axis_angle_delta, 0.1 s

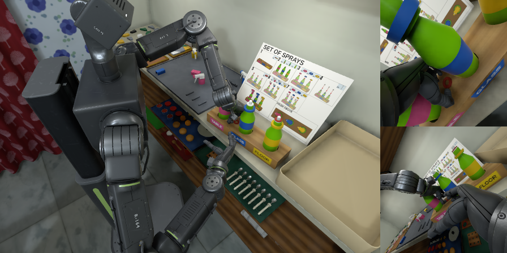R 375 -73 937, -14 99 0, 99 14 0, 81, tips 13 -10 103, 18 89 104, 3 90 105, -11 90 102, -24 88 86. L 502 59 874, -8 10 -99, -95 -29 5, 24, tips 14 -14 91, 13 -64 91, 5 -37 62, -8 -34 55, -18 -33 50. Base. Camera 181 -604 1569, 12 69 -71, 98 -21 -4

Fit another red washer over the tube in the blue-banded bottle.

right position: 0.0 0.0 0.0; thumb: 0.0 0.0 0.0; index: 0.0 0.0 0.0
left position: 0.0 0.0 -0.5; rotation: -0.45 -0.89 -0.11 0.4; gripper: 2.4; thumb: 0.0 -0.1 0.1; index: 0.0 0.0 0.0; middle: 0.0 0.0 0.0; ring: 0.0 -0.1 0.0; little: 0.0 0.0 0.0
base: 0.0 0.0 0.0
